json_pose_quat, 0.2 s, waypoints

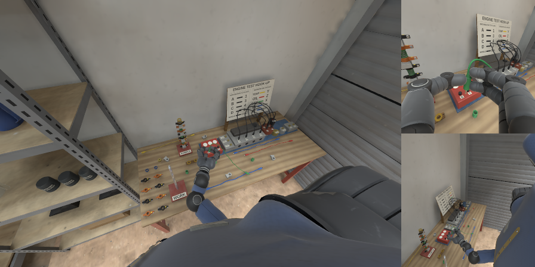R 595 -258 271, 83 -53 -20, -54 -84 0, 4, tips 0 -14 157, 15 11 160, -15 13 160. Base. Camera 125 -30 1011, 62 -21 -75, -33 -94 0
{"arm": {"position": [0.595, -0.258, 0.271], "rotation": [0.177, 0.744, -0.216, 0.607], "gripper": 0.004, "thumb": [0.000, -0.014, 0.157], "index": [0.015, 0.011, 0.160], "middle": [-0.015, 0.013, 0.160]}, "base": [0.000, 0.000, 0.000]}

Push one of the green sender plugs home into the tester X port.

{"arm": {"position": [0.645, -0.267, 0.276], "rotation": [0.177, 0.748, -0.218, 0.601], "gripper": 0.000, "thumb": [0.000, -0.002, 0.149], "index": [0.015, 0.000, 0.153], "middle": [-0.015, 0.001, 0.153]}, "base": [0.000, 0.001, 0.000]}
